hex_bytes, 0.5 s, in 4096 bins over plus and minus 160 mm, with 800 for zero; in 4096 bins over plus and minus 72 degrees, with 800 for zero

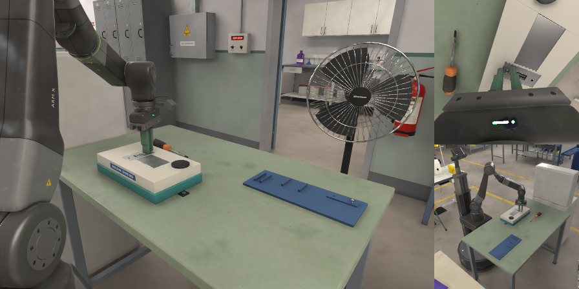R -215 298 806, 0 100 -1, -23 -1 -97, 15. Base. Camera 371, 0 33 94, 100 -1 0

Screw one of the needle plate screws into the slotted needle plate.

7FC7FC7F88047FD1AFFFF800800800
